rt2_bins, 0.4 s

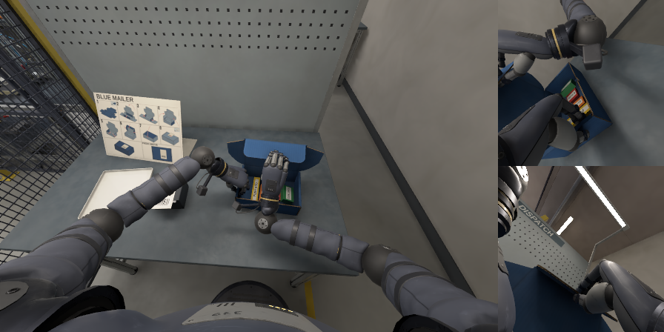R 546 -42 225, 99 -13 -6, 6 0 100, 0, tips 15 39 125, 16 53 126, 4 53 124, -12 52 121, -28 55 109. L 493 74 64, 14 -1 -99, 8 100 0, 4, tips 15 -36 124, 23 -54 125, 7 -55 125, -10 -42 56, -22 -42 51. Base. Head 4 51. Camera 125 6 680, 63 5 -78, 8 -100 0

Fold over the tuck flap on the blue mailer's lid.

0 129 128 125 128 126 128 255 128 128 128 128 127 128 128 128 128 128 128 128 129 128 128 128 128 128 128 128 128 255 128 128 128 128 128 128 128 128 128 128 128 128 128 128 128 128 128 128 128 128
